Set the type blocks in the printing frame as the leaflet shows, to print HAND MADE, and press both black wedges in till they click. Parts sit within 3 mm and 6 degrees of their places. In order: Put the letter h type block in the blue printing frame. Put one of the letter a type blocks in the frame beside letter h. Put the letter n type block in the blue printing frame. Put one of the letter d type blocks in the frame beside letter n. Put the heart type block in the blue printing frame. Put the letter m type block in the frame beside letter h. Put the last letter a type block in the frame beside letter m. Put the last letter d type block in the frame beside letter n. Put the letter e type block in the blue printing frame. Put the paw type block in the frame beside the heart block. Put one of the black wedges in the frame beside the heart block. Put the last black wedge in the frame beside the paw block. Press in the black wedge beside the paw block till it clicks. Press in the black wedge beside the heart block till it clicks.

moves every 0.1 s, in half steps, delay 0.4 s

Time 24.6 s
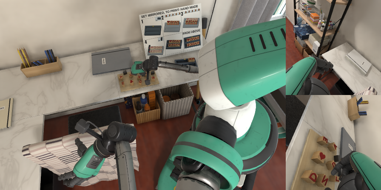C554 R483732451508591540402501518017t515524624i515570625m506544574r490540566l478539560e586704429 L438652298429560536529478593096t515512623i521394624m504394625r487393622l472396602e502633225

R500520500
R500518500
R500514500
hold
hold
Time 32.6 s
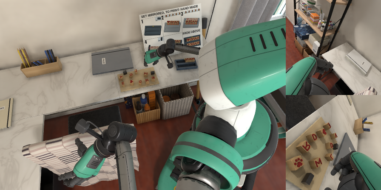C554 R497726466490591540404502471017t515525624i516570626m506543574r490540566l478539560e604690441 L438652298429560536529478593096t515512623i521394624m504394625r487393622l472396602e502633225

R432518481498444501500
R443514483499456503500
R459508486501468502500
R481504493500482500500
hold
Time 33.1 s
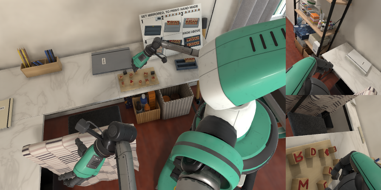C554 R477730460471592527433500426017t515525624i516570626m506543574r490540566l478539560e581690441 L438652298429560536529478593096t515512623i521394624m504394625r487393622l472396602e502633225

hold
R500498500
hold
hold
hold
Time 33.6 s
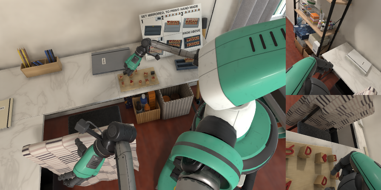C554 R470732458465592520450500414017t515525624i516570626m506543574r490540566l478539560e573689440 L438652298429560536529478593096t515512623i521394624m504394625r487393622l472396602e502633225

R499498498
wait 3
R500508500
R498516501
R498522501
R501520502
R502518499
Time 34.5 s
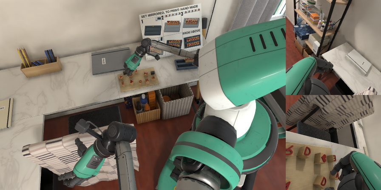C554 R470732457465592520449500414017t515525624i516570626m506543574r490540566l478539560e573689440 L438652298429560536529478593096t515512623i521394624m504394625r487393622l472396602e502633225

R500514500
R500508500
hold
hold
Rt500504500i499494499
